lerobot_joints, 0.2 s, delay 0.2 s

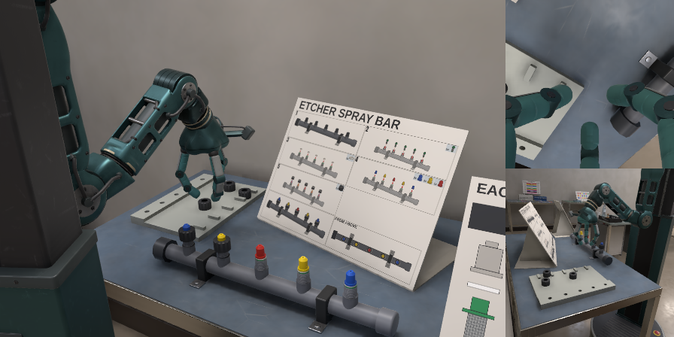R joints 35 -5 131 8 -87 168, 338 -164 127, -1 -1 -100, -93 36 1, 38, tips 0 -28 152, 24 14 153, -23 14 152. Torso joints 743. Base. Camera -610 -416 556, 92 15 -37, 14 -99 -6
{"j1.pos": 35.1, "j2.pos": -5.0, "j3.pos": 130.7, "j4.pos": 8.3, "j5.pos": -87.1, "j6.pos": 168.3, "grip.pos": 26, "thumb_x.pos": 0.0, "thumb_y.pos": -27.7, "thumb_z.pos": 152.4, "index_x.pos": 23.6, "index_y.pos": 13.6, "index_z.pos": 152.5, "middle_x.pos": -23.4, "middle_y.pos": 13.5, "middle_z.pos": 152.1, "t1.pos": 743.5, "forward.pos": 0.0, "left.pos": 0.0, "turn_left.pos": 0.0}

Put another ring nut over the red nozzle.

{"j1.pos": 22.5, "j2.pos": 4.7, "j3.pos": 111.9, "j4.pos": 10.3, "j5.pos": -78.2, "j6.pos": 165.1, "grip.pos": 26, "thumb_x.pos": 0.0, "thumb_y.pos": -27.9, "thumb_z.pos": 152.4, "index_x.pos": 23.8, "index_y.pos": 13.6, "index_z.pos": 152.6, "middle_x.pos": -23.2, "middle_y.pos": 13.2, "middle_z.pos": 152.0, "t1.pos": 743.5, "forward.pos": 0.1, "left.pos": 0.1, "turn_left.pos": 0.0}
